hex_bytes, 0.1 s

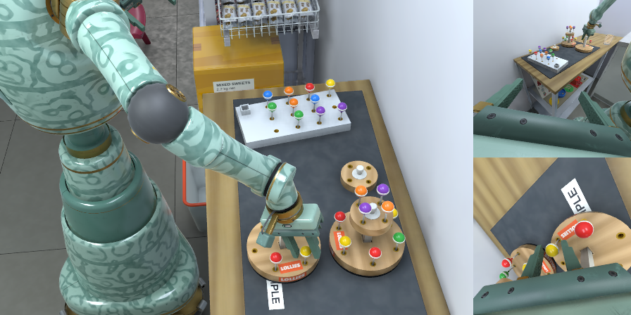R 84 1017 671, 30 94 -15, -90 33 28, 36. L -274 896 1389, 71 35 -61, -69 22 -69, 110. Base. Camera 1095, -4 73 68, 100 6 0

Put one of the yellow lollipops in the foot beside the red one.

800800800800800800A86800800800800800800000800800800
